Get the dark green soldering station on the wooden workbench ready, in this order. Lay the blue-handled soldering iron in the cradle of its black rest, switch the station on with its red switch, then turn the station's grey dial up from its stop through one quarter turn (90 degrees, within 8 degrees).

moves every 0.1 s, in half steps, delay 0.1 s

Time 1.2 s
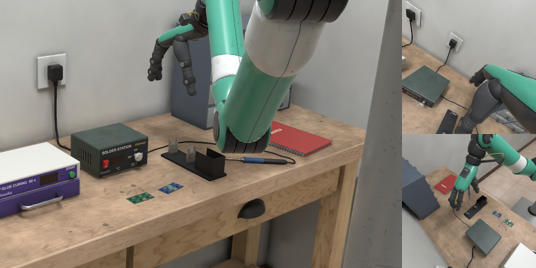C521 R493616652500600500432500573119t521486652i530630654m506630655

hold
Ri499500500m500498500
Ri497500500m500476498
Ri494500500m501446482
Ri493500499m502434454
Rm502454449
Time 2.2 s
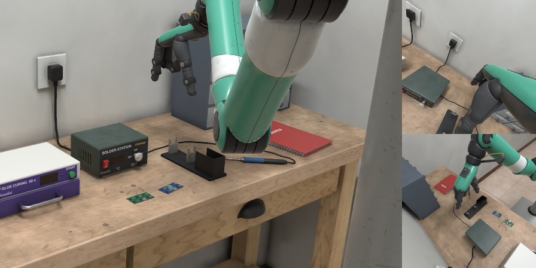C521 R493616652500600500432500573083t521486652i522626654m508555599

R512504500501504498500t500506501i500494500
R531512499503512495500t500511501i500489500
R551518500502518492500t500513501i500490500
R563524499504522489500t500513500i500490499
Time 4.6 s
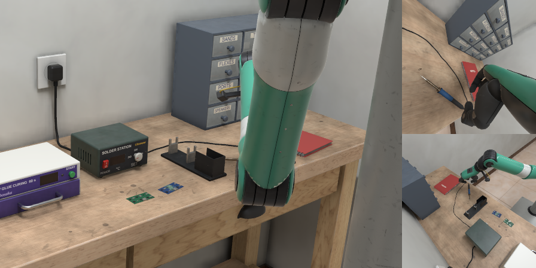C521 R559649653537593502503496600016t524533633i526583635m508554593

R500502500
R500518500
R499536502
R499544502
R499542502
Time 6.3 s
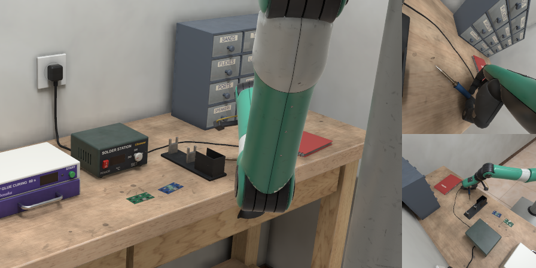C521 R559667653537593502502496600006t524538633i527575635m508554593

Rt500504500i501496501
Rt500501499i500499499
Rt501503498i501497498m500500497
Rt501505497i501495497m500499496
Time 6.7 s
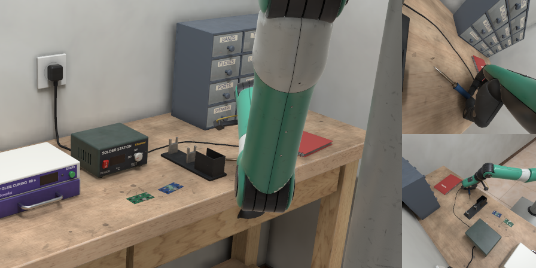C521 R559667653537593503503496600002t524541634i527572636m508554593

Rt501506497m500499496
Rt501507498i501493498m500500496
R500500500m500500496
R500494500m500500496
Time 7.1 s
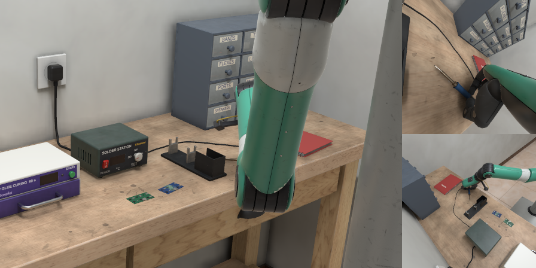C521 R559667653537593502503496600001t524542632i527572635m509554588

R500484500m500500496
R500466500t501505498i501494497m500500496
R500450500t500503499i500497498m500500496
R500438500t500502499m500501497
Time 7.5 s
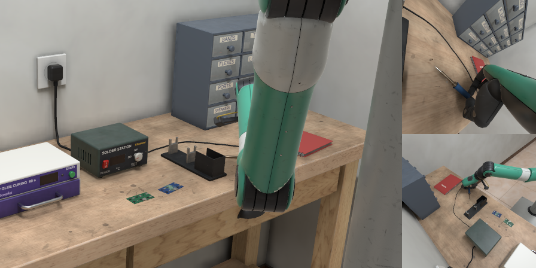C521 R559664653538593502502496600001t525542633i527571636m509554583

R496430500500498500500
R485436498498486499500m500501500
R477452496498476499500t501504499i501496498
R471474495497470501500t501505498m500501499
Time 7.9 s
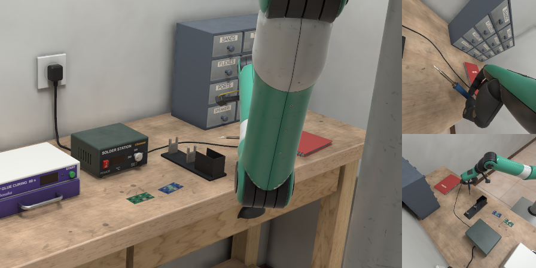C521 R557650653538593504498496600002t524541633i527572635m509555580

R467490493497464501500i501495497
R466498492498462499500t500506498i501494497
R466502492498464499500
R467502493497464501500
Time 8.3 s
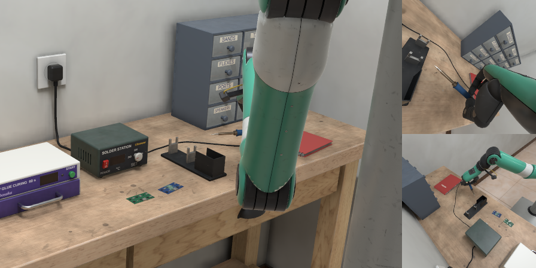C521 R550646651536592513472498596002t525541633i527572635m509556579

R469500494497462501500t501507497i501493496
R471500495497462501500
R472502496497464501500
R472502496497464501500
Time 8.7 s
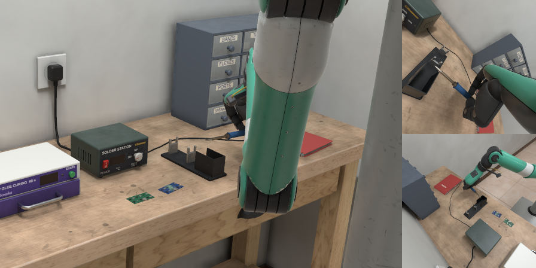C521 R543647650532592521446499584002t524542633i527572635m509556579

R473502498497462501500
R475500499500462500500
R476500498500464500500
R478502499498464499500
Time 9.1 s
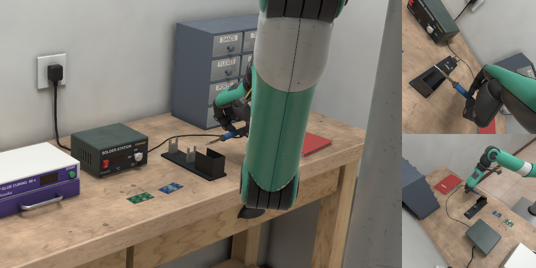C521 R536647650526592529424501565002t524542633i527572635m509556579

R478502501498464499500
R477500503497464501500
R477500503498464499500
R478500506498462499500
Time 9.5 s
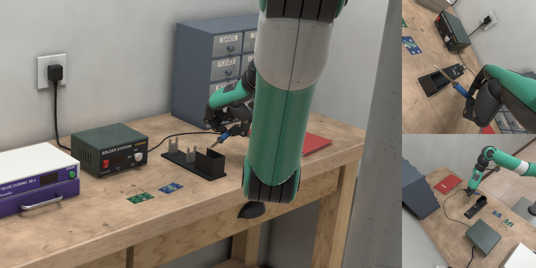C521 R531647650518592534409502542002t524542633i527572635m509556579

R480500507498462499500
R481500510498464499500
R481500510498464499500
R481500510498464499500
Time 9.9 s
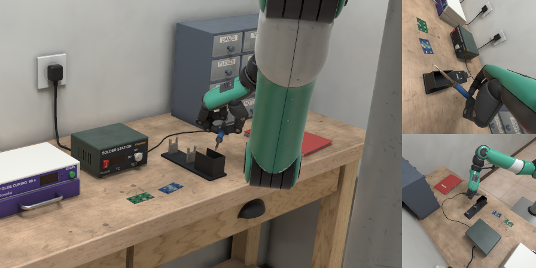C521 R526648652509592537401503515002t524542633i527572635m509556579

R480500511498464499500
R479500513500462500500
R479500516501464498500
R479500516499464497500
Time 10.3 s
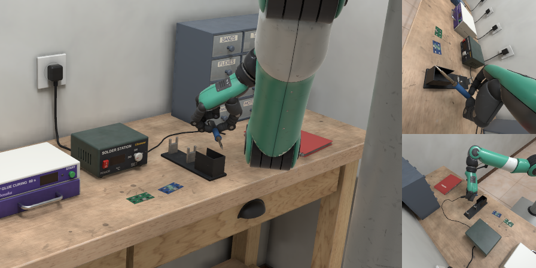C521 R521648655498592538401504486002t524542633i527572635m509556579

R478500517499464497500
R477500519501464498500
R477500519500464500500
R474500513500464500500
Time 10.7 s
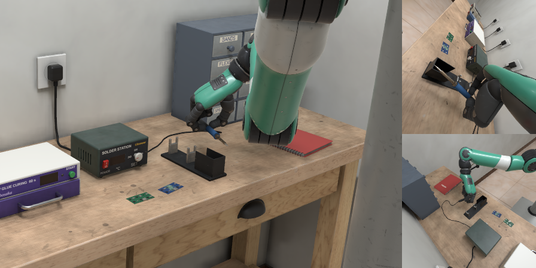C521 R516648658489592537409506459002t524542633i527572635m509556579

R467502502501466498500
R461508484499476497500
R461512468499486497500
R465512461t500505499i501493497m500500499
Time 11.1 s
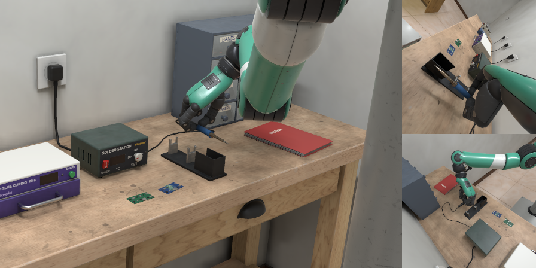C521 R508649659481592534421506439002t524542633i527572635m509556579

R472510465500498500500t501503499i501495498
R480508475i501496498m500500501
R487504486
R495500493t500503499m500499502
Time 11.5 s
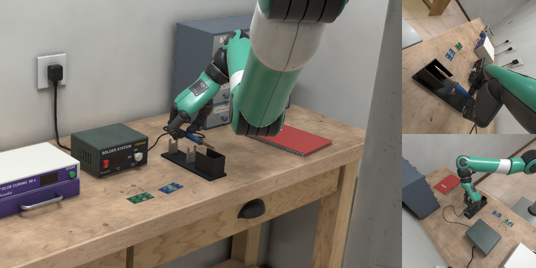C521 R502652651481592533423507436002t525541633i527571636m509556579

Rm500499502
R500500500
hold
R498502499
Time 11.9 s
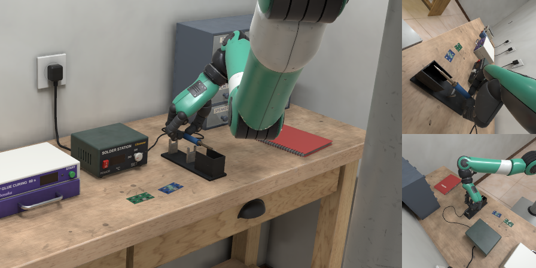C521 R501652650481592533423507436002t525541634i527571635m509555581

R497510501500498500500
R494518503500496500500
R495520504
R497520501
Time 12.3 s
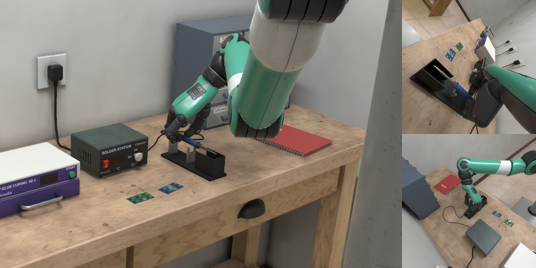C521 R500654651480592533424507435002t525541634i527571635m509555581

R500518500
R500514500
hold
hold
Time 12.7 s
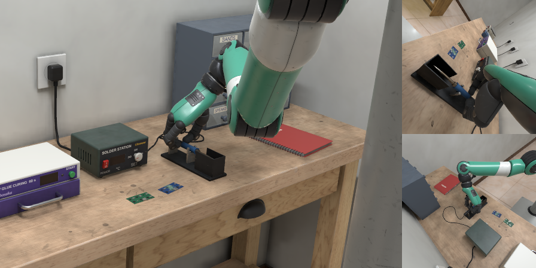C521 R500658651480592533424507435002t525541634i527571635m509555581

hold
Rt500502499i500497498
Rt500501500i500499500
R500500500t500499500i500501500
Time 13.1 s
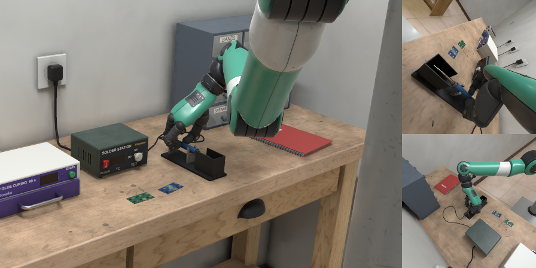C521 R500658651480592533424507435002t525541634i527571635m509555581

Rt500499500
Rt500498500i500502500
Rt500497500i500503500
Rt500494500i499507500m500500502
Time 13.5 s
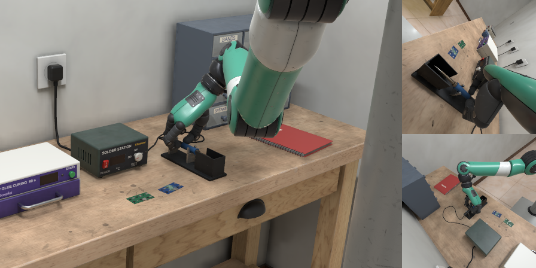C521 R500658651480592533424507435004t524539634i527573636m509555581

Rt500491501i499511500m500499506
Rt500495500m500500507
Rt500498499m500500507
R500498500m500500505
